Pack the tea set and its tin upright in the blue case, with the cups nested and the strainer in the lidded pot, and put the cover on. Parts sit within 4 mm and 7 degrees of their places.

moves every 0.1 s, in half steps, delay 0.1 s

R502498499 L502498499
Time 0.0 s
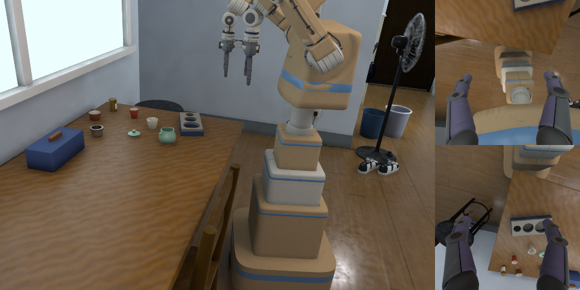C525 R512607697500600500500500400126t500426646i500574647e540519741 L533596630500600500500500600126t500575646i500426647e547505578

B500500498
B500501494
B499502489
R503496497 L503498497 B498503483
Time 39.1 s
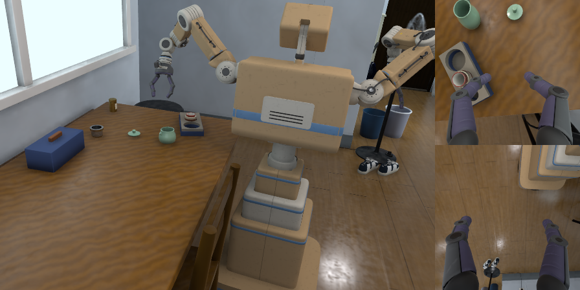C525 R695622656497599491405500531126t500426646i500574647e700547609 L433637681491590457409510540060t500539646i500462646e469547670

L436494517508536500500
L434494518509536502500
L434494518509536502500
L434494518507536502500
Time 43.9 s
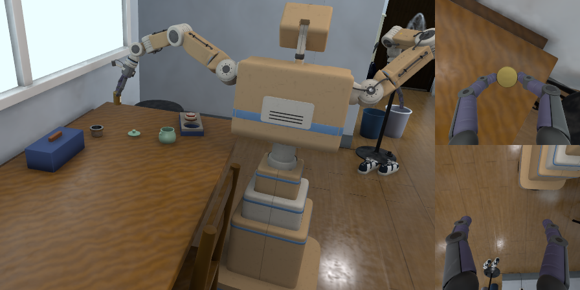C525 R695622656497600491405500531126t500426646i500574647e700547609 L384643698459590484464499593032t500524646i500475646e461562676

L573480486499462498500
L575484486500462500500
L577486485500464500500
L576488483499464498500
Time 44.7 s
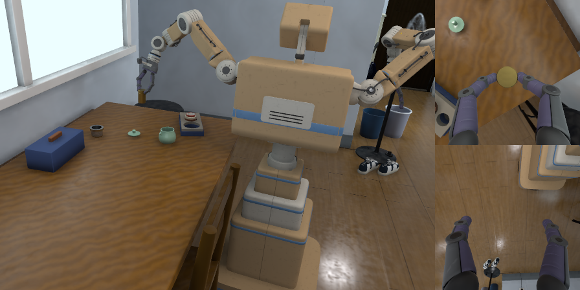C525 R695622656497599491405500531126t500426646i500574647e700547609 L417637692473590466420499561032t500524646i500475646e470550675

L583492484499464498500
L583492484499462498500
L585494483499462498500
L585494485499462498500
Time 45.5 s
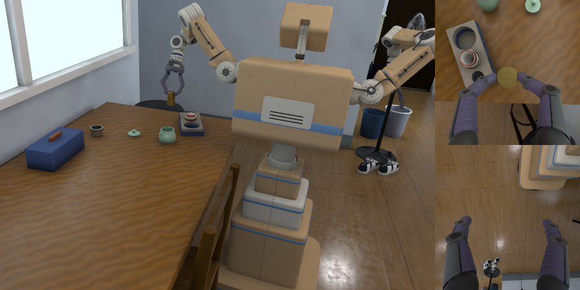C525 R695622656497599490405500531126t500426646i500574647e700547609 L454636686495590457401499510032t500524646i500475646e470545668

L576504490501466498500e493496485
L564508489499470498500e494500493
L552514493499476498500e484512496
L536524495501482498500
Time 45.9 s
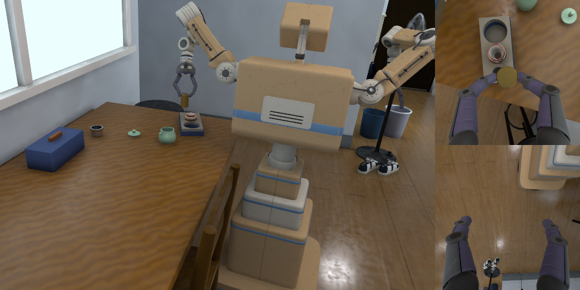C525 R695622656497600491405500531126t500426646i500574647e700547609 L469637684504590457401498487032t500524646i500475646e467545665

L522528496499488498500
L510526497
L503520497
L501512498
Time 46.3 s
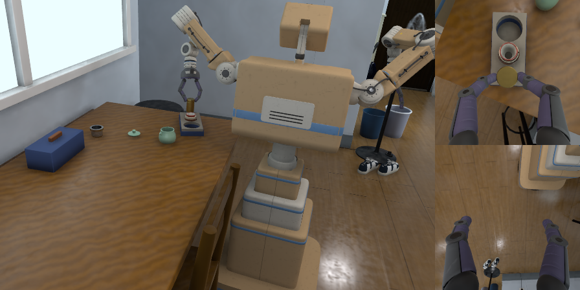C525 R695622656497599491405500531126t500426646i500574647e700547609 L473643683508590457402499480032t500524646i500475646e464550666

L501502498502500499500
hold
hold
hold
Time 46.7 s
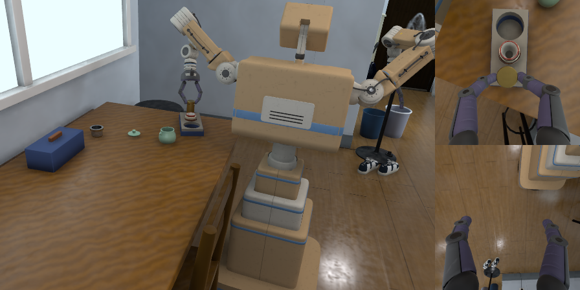C525 R695622656497600491405500531126t500426646i500574647e700547609 L473644683508590457402499480032t500524646i500475646e463550666

hold
L499498498
L498498499
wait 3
L501500496
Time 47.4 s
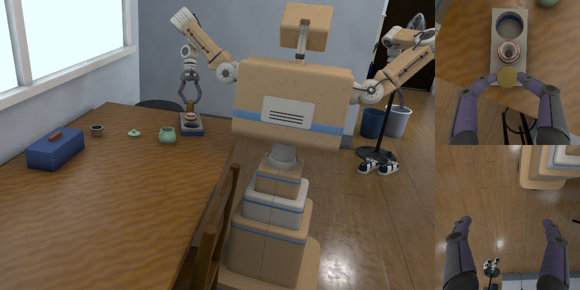C525 R695622656497599491405500531126t500426646i500574647e700547609 L473645683508590457402499480032t500524646i500475646e463550666

L498504494501500498500
L499508496
L499510498
L501514498
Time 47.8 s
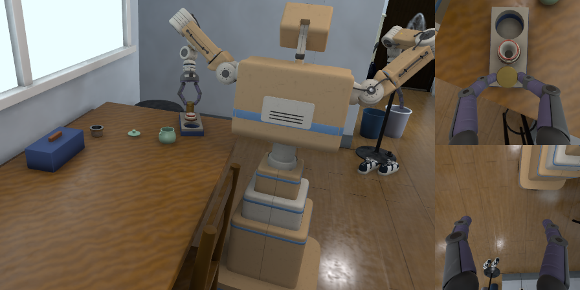C525 R695622656497600491405500531126t500426646i500574647e700547609 L472647683509590458402501480032t500524646i500475646e462552666

L501516498
L499518498
L499516498
L501514498
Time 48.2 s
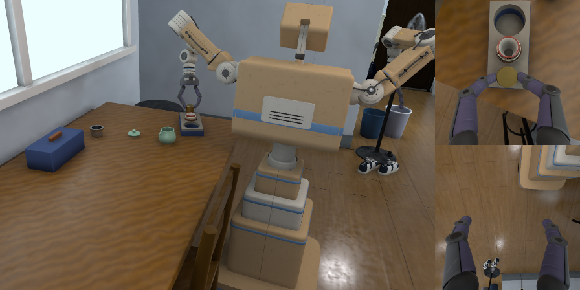C525 R695622656497599491405500531126t500426646i500574647e700547609 L472651683509590458402501480032t500524646i500475646e460554667

L501512498
L501506498
hold
hold
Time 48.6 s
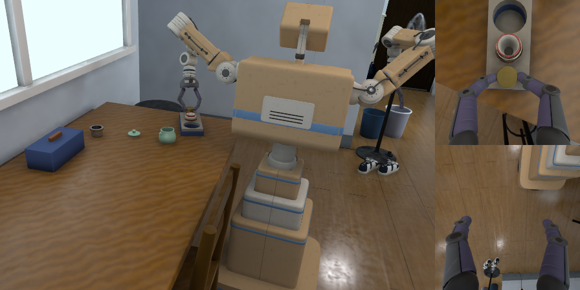C525 R695622656497600491405500531126t500426646i500574647e700547609 L472653683509590458402501480033t500524646i500475646e460556668

L499498498t500494498i500510497
Lt500499500i500501500
Lt500502500i500498500
Lt500504500i500496500
Lt500507500i500494500
hold
Li500497500
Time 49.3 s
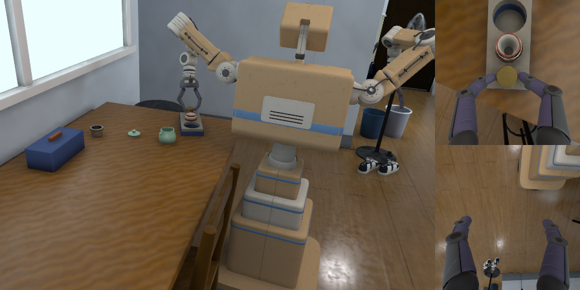C525 R695622656497599491405500531126t500426646i500574647e700547609 L472653683509590458402501480044t500530646i500470647e460556668

hold
hold
hold
L501478496
L504460493
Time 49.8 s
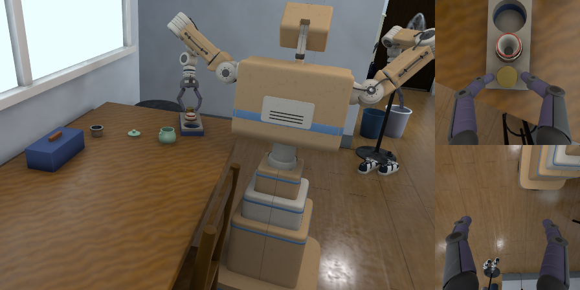C525 R695622656497599491405500531126t500426646i500574647e700547609 L472652683509590458402501480048t500532646i500468647e460555667

L516454483
L525456472
L528472467
L529486464
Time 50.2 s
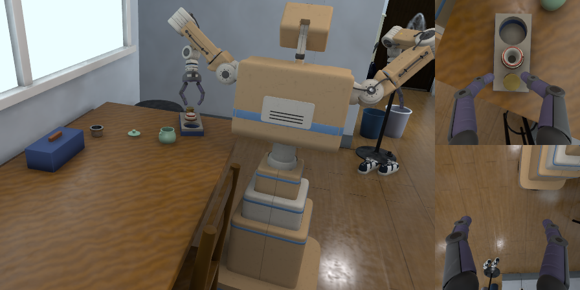C525 R695622656497599491405500531126t500426646i500574647e700547609 L477644678509590458402500480048t500532646i500468647e461550660

L522494470
L516496478
hold
L503498495
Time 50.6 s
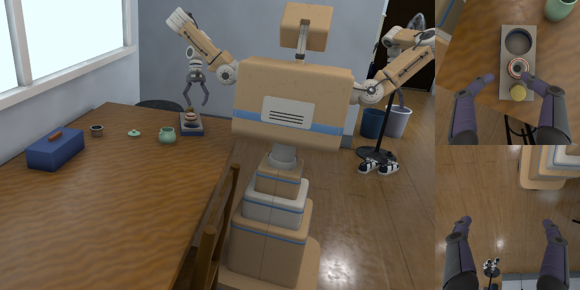C525 R695622656497599491405500531126t500426646i500574647e700547609 L481643674509590458402500480048t500532646i500468647e459550657

hold
hold
B500499501
B497493510
B493482528
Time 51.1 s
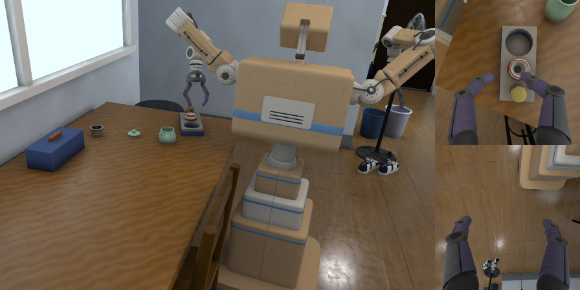C525 R695622657497599490405500530126t500426646i500574647e701547609 L480643672510590458402501479048t500532646i500468647e460550655

B490470545
B488463555
B488463555
B489469547
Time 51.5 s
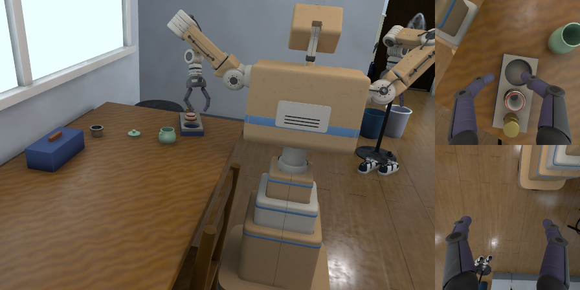C525 R699622665498600490401500515126t500426646i500574647e712547619 L485643647516590460407501464048t500532646i500468647e466550628

B492478533
B496489516
hold
hold
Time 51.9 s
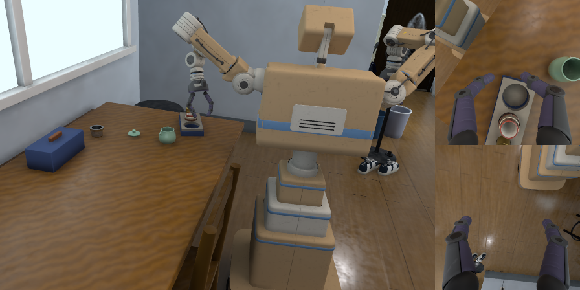C525 R700622669499599490400500509126t500426646i500574647e716547624 L487643638518590461409500458048t500532646i500468647e470550618

hold
hold
hold
hold
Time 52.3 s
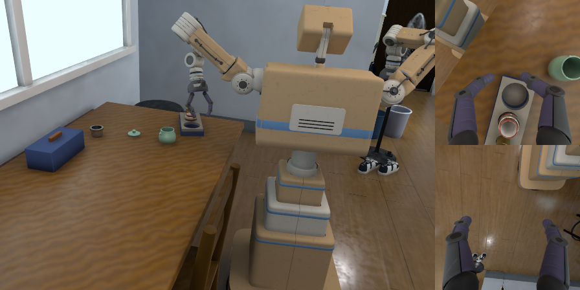C525 R700622668499600490400500510126t500426646i500574647e716547624 L487643638518590461409501458048t500532646i500468647e470550617

hold
L486496489496506501500t500506500i500494500
L470496482492514502500t500515500i500485500
L459494475486522502500t500514500
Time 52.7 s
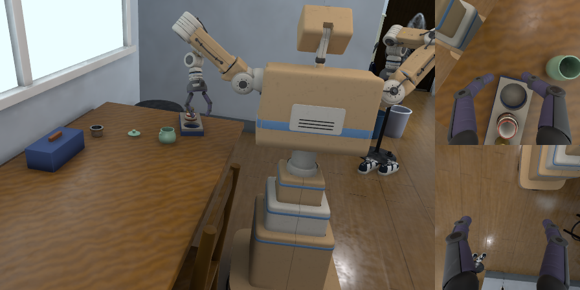C525 R700622668499600490400500510126t500426646i500574647e716547624 L484643636516589458407499463059t500538646i500463647e471549619

L454494472482528503500i500490500
L452494473480530504500
L455496476480530502500
L457494475477528501500
